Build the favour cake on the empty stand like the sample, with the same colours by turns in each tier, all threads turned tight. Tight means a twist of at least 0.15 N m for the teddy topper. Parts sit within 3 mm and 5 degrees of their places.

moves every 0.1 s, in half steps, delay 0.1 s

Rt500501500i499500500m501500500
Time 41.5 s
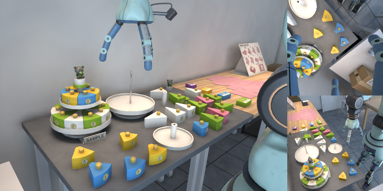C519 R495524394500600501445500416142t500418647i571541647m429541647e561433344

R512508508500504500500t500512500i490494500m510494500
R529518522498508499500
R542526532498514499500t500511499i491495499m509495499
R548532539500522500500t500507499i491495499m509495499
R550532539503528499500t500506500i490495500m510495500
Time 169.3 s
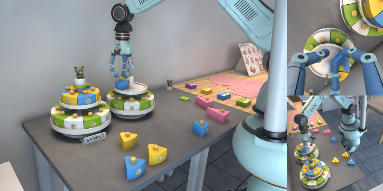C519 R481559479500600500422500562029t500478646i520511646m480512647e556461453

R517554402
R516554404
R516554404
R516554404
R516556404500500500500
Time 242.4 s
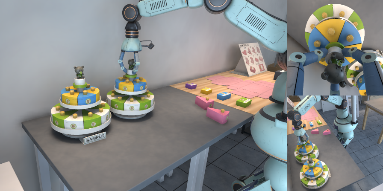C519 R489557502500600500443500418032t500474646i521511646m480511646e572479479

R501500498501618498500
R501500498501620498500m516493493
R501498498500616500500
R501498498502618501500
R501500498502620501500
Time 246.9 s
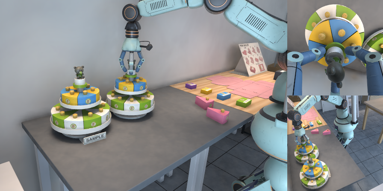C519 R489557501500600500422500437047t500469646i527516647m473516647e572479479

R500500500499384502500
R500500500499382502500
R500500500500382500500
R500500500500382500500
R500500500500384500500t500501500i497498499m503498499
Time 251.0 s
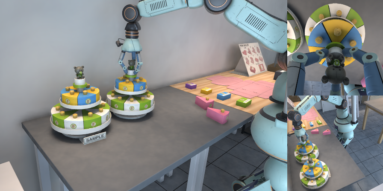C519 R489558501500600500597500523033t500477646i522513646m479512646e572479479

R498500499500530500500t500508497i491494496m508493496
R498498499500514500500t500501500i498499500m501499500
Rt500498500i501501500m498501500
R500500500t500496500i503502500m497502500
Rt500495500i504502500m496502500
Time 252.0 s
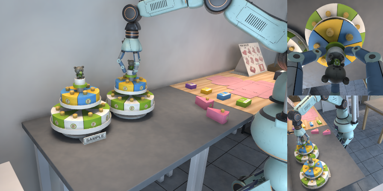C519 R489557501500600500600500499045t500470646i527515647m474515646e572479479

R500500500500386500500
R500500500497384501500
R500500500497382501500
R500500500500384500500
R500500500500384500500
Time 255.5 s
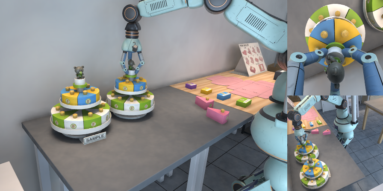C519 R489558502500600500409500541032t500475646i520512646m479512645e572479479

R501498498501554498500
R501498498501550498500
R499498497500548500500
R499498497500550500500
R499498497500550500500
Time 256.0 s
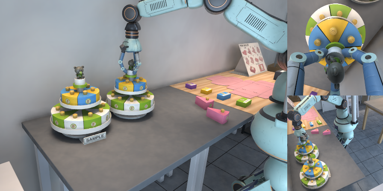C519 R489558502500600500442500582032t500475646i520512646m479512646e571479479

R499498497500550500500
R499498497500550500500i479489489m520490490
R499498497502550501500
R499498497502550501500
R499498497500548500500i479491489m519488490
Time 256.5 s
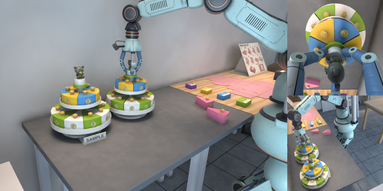C519 R489558502500600500486500599032t500475646i521511646m480513646e572479479

R498498499500536500500
R498498499500522500500
R500500500500496500500
hold
Ri477492489m517486490
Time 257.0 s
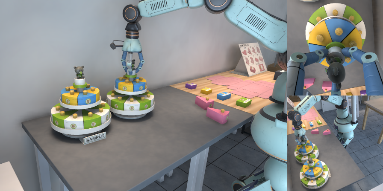C519 R490558502500600500510500599032t500476646i522511646m481514645e572478479

hold
hold
R500500500500516500500i476491488
R500500500500530500500
R498500499500522500500i477493489
hold
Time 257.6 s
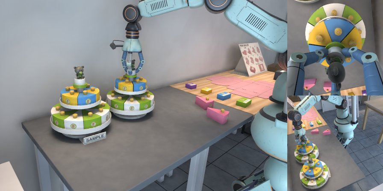C519 R490558502500600500519500598032t500476646i521511646m480514645e572478479

Ri476492488
hold
R500500500500504500500
R500500500500518500500i478491489m519488490
R500500500500528500500
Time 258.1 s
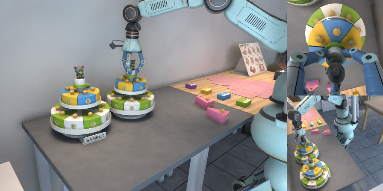C519 R490558502500600500525500597032t500476646i520512646m479513646e572478479

R500500500500520500500
hold
Ri476494489m516485490
hold
Rt501511495i483494493m513489493
Rt500504499i493498498m504496498
Rt500499500i501500500m499501500
Rt500497500i502502500m497502500
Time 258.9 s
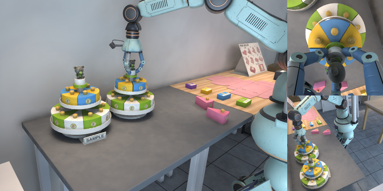C519 R490558501500600500535500594033t500475646i522511646m481514645e572478479

Rt500495500i504503500m496502500
Rt500490500i508507500m490504500
Rm490503500
Rt500495500i505504500m493501501
hold
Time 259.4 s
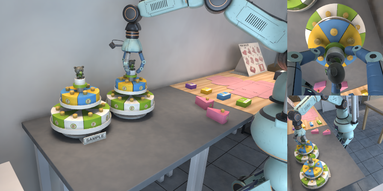C519 R489558502500600500536500593052t500465646i529516646m472518646e572478479

hold
R500496500t500493500i506503500m494503500
R500478500i506504500
R500456500
R501430498
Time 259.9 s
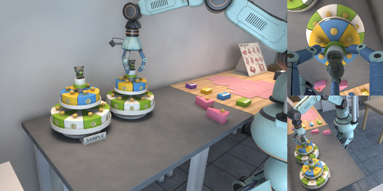C519 R489554502500600500536500593066t500458646i536520646m465520647e572478479

R501410498
R509402499
R521412494m499500500
R546432488
R572452479
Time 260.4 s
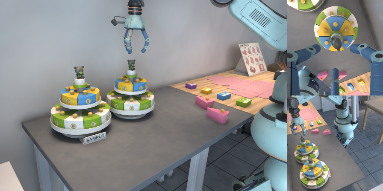C519 R493531500499600500536500593069t500457646i537522646m463521646e576472478

R588474476
R590490474
R572498479
R549500484
R526502492
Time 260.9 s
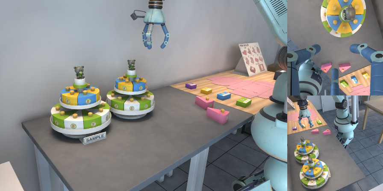C519 R514526495499600500536500593069t500457646i537522646m463521646e596451473

hold
hold
hold
hold
hold
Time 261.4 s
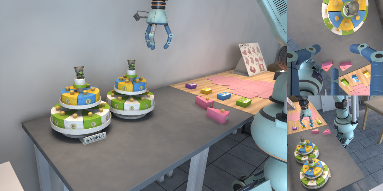C519 R516527494500600500536500593069t500457646i537522646m463521646e599449473

hold
hold
hold
hold
hold
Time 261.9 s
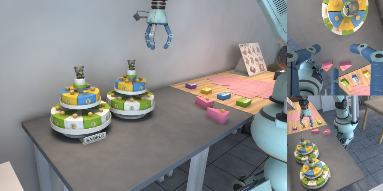C519 R516527494500600500536500593069t500457646i537522646m463521646e599449473

done
